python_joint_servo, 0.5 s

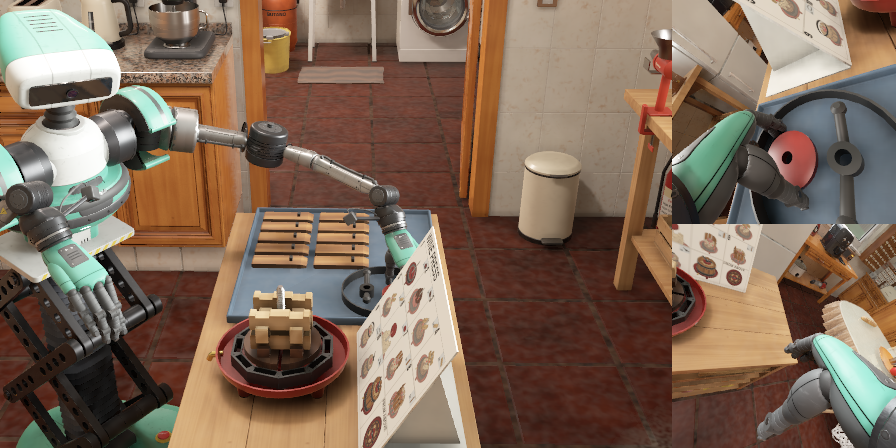R joints 68 66 -34 113 66 -91 35, 515 -303 270, 0 0 -100, 100 0 0, 96, tips 15 -12 123, 21 106 124, 4 106 125, -13 107 122, -28 104 102. L joints 79 49 -78 48 105 -47 -38, 664 404 21, 1 0 -100, -90 43 -1, 92, tips 15 7 125, 24 -100 126, 7 -100 125, -10 -41 66, -22 -39 60. Torso joints 226. Base. Camera 1515 -970 1030, -53 71 -46, 80 60 0
right.servo_j([1.196, 1.151, -0.590, 1.976, 1.159, -1.595, 0.607])
right.gripper.move(0.096)
right.move_thumb(0.015, -0.012, 0.123)
right.move_index(0.021, 0.106, 0.124)
right.move_middle(0.004, 0.106, 0.125)
right.move_ring(-0.013, 0.107, 0.122)
right.move_little(-0.028, 0.104, 0.102)
left.servo_j([1.373, 0.861, -1.355, 0.841, 1.829, -0.825, -0.667])
left.gripper.move(0.092)
left.move_thumb(0.015, 0.007, 0.125)
left.move_index(0.024, -0.100, 0.126)
left.move_middle(0.007, -0.100, 0.125)
left.move_ring(-0.010, -0.041, 0.066)
left.move_little(-0.022, -0.039, 0.060)
torso.move(0.226)
base.move(0.000, 0.000, 0.000)

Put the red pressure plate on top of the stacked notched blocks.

right.servo_j([1.196, 1.150, -0.590, 1.975, 1.158, -1.596, 0.607])
left.servo_j([1.376, 0.857, -1.355, 0.835, 1.824, -0.831, -0.665])
left.gripper.move(0.076)
left.move_thumb(0.015, -0.004, 0.126)
left.move_index(0.023, -0.095, 0.127)
left.move_middle(0.006, -0.095, 0.125)
left.move_ring(-0.010, -0.041, 0.063)
left.move_little(-0.021, -0.040, 0.056)
